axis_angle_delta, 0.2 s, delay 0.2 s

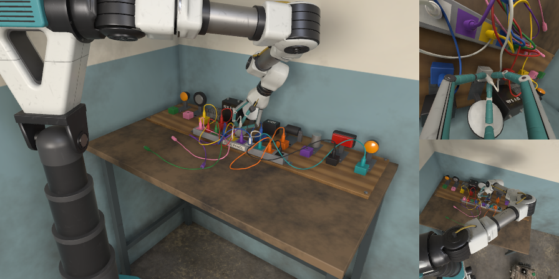R 556 -433 55, 34 41 -85, 59 61 53, 15, tips 0 -14 198, 12 6 198, -13 8 199. Base. Camera -655 -488 608, 88 13 -46, 14 -99 -1

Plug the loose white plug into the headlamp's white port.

position: -1.6 0.8 6.5; rotation: -0.28 0.68 -0.68 0.8; gripper: 2.8; thumb: 0.0 -0.7 0.1; index: 0.5 0.4 0.1; middle: -0.5 0.2 0.1
base: 0.0 0.0 0.0
